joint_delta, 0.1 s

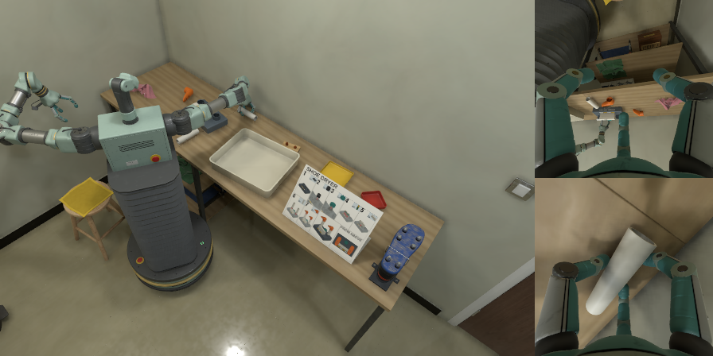R joints 86 66 -113 50 -101 74 -156, 474 -677 21, 7 -12 -99, 48 -86 14, 53, tips 0 -31 147, 31 18 147, -32 18 146. L joints 83 69 -60 105 -112 118 45, 444 337 259, 8 -37 -93, 71 67 -20, 92, tips 0 54 147, 47 -27 147, -47 -27 147. Torso joints 349. Base. Camera -1269 -127 1429, 61 -26 -75, -34 -94 5

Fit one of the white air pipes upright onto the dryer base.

R520507495513487516501485t500506498i498496499m503496499 L501494504512499493502482t500489500i490506500m510506500 B500500500
